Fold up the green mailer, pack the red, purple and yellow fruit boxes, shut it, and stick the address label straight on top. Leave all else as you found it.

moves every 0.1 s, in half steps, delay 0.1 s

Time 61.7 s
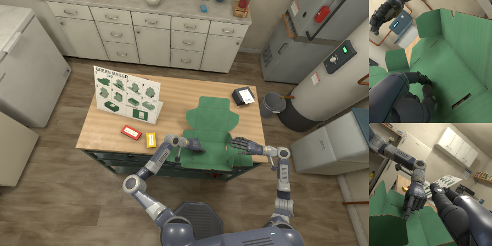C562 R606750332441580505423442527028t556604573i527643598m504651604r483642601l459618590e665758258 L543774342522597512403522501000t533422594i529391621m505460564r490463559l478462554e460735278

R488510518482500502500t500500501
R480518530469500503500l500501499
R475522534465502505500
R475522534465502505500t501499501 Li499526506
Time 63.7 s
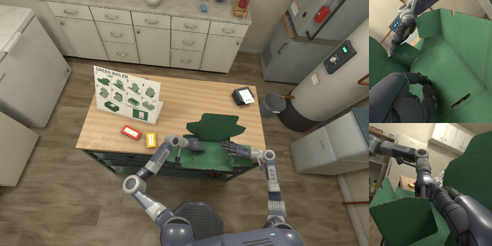C562 R595768329435575488428444540030t557603574i527643597m504654602r482645597l462625580e658765255 L543774342522597512403522501000t533422594i529390622m505460564r490463559l478462554e461735279

Rl496496505
Rt501500500
Rt501500500l496495506
Rl496494507 L494518498i500526505
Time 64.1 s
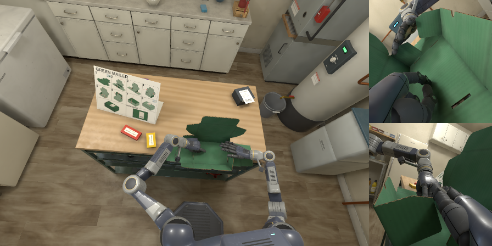C562 R595768328435575489428444540029t555604574i527643597m504654602r482645597l461626580e658766254 L543774342522597512403522501000t533422594i528390621m505460564r490463559l478462554e461735279

L494496498
Rl496494507 L495468497500500514500
Rt501500500l495494507 L497444493501498510500i500519503e491452511
R500510500 L504430483500492507500i499506501e485446504
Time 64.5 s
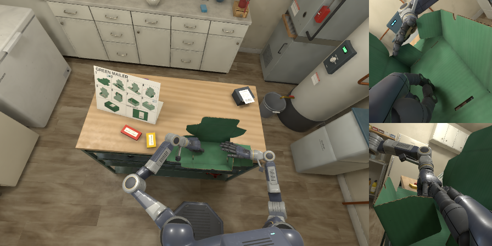C562 R595768328435575489427444540029t556604574i527643597m504654602r482645597l461625581e658766254 L542771342518598511402518501000t533422594i529409625m505460564r490463559l478462554e460732280

Rl495494507 L510438463497482505500i501488499e475454488
Rl495493508 L516452443492474502500i501484498e468458476
Rl495494506 L517458435490468501500i500484497
Rt499500500l495493507 L518460433490466501500i499489497
